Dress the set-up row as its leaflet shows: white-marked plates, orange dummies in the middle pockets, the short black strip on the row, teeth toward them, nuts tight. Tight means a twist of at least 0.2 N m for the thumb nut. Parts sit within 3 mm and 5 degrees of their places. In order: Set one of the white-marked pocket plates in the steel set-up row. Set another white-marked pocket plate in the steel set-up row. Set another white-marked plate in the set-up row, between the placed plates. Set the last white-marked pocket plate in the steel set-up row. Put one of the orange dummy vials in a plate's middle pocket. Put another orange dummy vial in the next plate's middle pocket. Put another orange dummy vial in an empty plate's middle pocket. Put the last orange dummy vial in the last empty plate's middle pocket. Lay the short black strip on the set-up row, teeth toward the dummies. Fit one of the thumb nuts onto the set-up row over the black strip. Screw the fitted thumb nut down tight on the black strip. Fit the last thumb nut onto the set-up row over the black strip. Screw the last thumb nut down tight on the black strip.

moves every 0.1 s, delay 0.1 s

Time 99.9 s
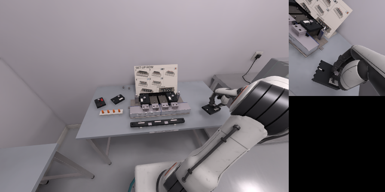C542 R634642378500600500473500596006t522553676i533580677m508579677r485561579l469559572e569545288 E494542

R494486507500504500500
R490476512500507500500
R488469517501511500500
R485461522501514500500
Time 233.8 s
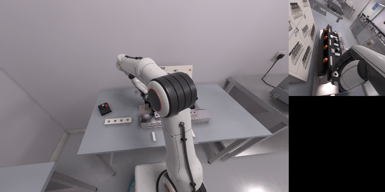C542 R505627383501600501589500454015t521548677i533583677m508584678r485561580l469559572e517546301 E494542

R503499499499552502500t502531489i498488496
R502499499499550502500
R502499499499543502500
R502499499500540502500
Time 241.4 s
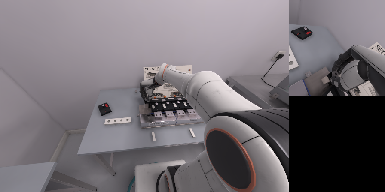C542 R504627383499600498447501585015t521549676i533584678m508586677r486559580l469559573e536534261 E494542

R500498500502520499500
R500499500501519499500
R500498500500520500500
R500498500500521500500
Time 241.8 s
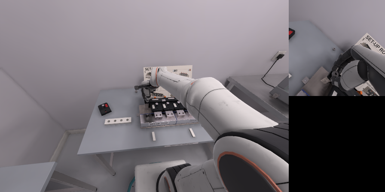C542 R504627383500600499477500597015t521549676i533584678m508586677r486560580l469559573e538535255 E494542

R500499500500521499500
R500499500500522499500
R501498500500523499500
R501498500500523499500
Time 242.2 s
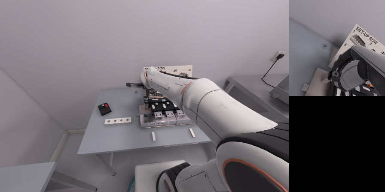C542 R504627383499600500510500600015t520549676i533584678m508586677r486560580l469559573e539535255 E494542

R501499500500527499500
R501499500500535500500
R502499500500540500500
R502499501499545499500
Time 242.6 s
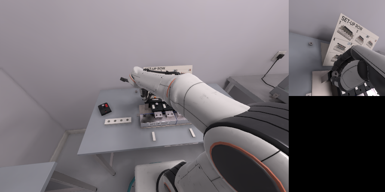C542 R504627383499600501554500584015t520549676i534584678m508586677r486560580l469559573e537534261 E494542

R502499501498547499500
R502499500498539499500
R503499500499528500500
R503499499499524500500
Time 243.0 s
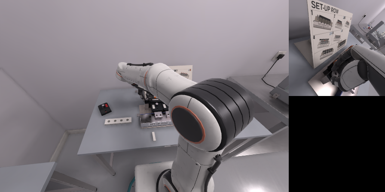C542 R504627383500600501593500537015t520549676i534584677m508586677r486560580l469559573e527536277 E494542

R504498499498522500500
R503499499498520500500
R504499498499517500500
R504498498499514500500
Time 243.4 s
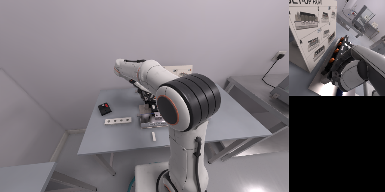C542 R504627383500600501600500506015t518548676i534583677m508586677r486560580l469559573e522539287 E494542

R503499498499512500500
R503499498499512500500t507529490r499501499
R503498497499510501500
R503498497499508501500
